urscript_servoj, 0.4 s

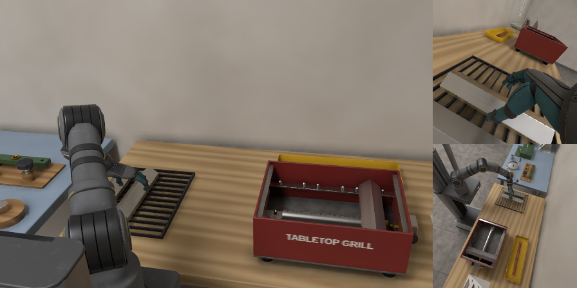R joints -29 57 8 74 -56 68 164, 559 173 881, 43 0 -90, -1 -100 -1, 67, tips 13 -1 104, 20 79 105, 5 80 105. Torso joints 584. Base. Camera -502 -368 1621, 85 22 -47, 23 -97 -4
servoj([-0.5019, 0.9903, 0.1467, 1.2899, -0.9764, 1.1892, 2.8651])
rq_move(43)
set_thumb([0.013, -0.001, 0.104])
set_index([0.020, 0.079, 0.105])
set_middle([0.005, 0.080, 0.105])
set_torso([0.584])
set_base([0.000, 0.000, 0.0000])

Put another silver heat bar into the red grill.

servoj([-0.4868, 1.0521, 0.1682, 1.2658, -1.0152, 1.1760, 2.9004])
rq_move(44)
set_thumb([0.013, 0.000, 0.104])
set_torso([0.583])
